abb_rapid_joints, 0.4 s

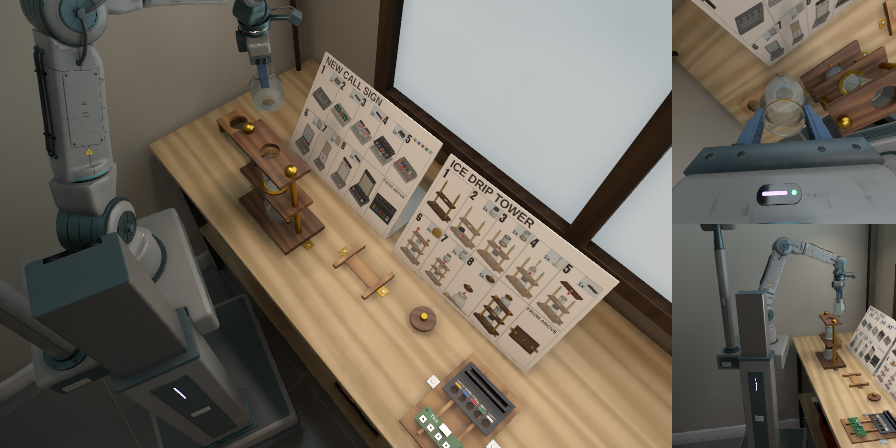R joints 33 24 -35 95 15 66 33, 313 -435 325, 1 -1 -100, -96 27 -1, 55. Torso joints 569. Base. Camera -584 -202 1095, 49 -23 -84, -43 -90 -1
MoveAbsJ [33.2,23.5,-35.1,94.9,14.7,65.6,33.3], vmax, fine, tool0;
g_MoveTo 54.7;
Set_torso [569.4];
Set_base [0.0,0.0,0.0];

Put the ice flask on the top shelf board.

MoveAbsJ [38.7,15.2,-34.6,93.8,8.7,73.1,11.9], vmax, fine, tool0;
g_MoveTo 48.8;
